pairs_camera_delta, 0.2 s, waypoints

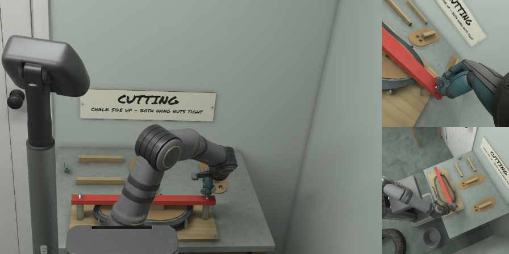R 52 201 1698, -9 87 49, -12 -50 86, 11, tips 13 26 104, 18 50 105, 4 50 105. Base. Camera 1095, 9 -87 -48

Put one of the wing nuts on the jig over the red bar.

position x=+0 y=+0 z=+0 grip=-11 thumb thumb_x=+1 thumb_y=+12 thumb_z=-4 index index_x=-1 index_y=-7 index_z=-2 middle middle_x=+0 middle_y=-6 middle_z=-3 | base forward=+0 left=+0 turn_left=+0.0
